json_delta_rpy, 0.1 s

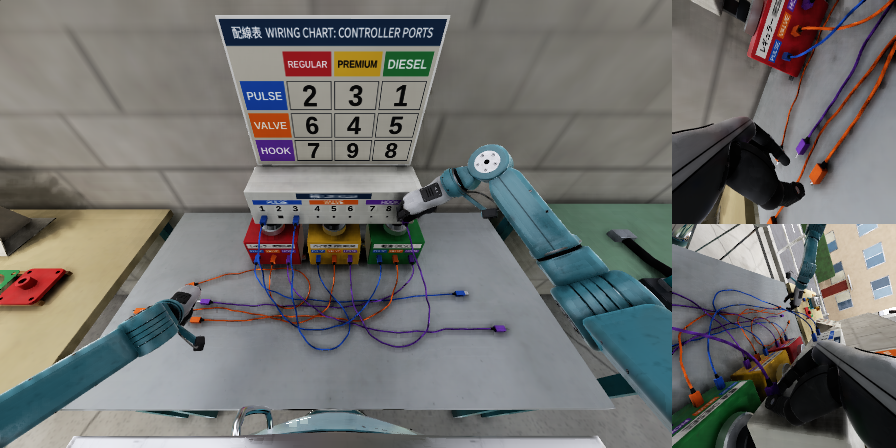R 548 -187 245, 40 9 -91, -22 98 0, 1, tips 20 37 124, 17 60 125, 7 45 63. L 369 401 60, 1 42 -91, -100 2 0, 16, tips 16 -25 125, 15 -69 125, 6 -43 74. Base. Head 0 46. Camera 117 0 663, 70 0 -72, 0 -100 0

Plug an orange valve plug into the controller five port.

{"right": {"position": {"x": -1.8, "y": -0.1, "z": 0.0}, "grip": 0.00, "thumb": {"thumb_x": 1.0, "thumb_y": -7.0, "thumb_z": 2.5}, "index": {"index_x": -1.0, "index_y": 8.2, "index_z": 3.0}}, "left": {"position": {"x": -0.2, "y": -0.2, "z": -11.3}, "grip": 0.08}}
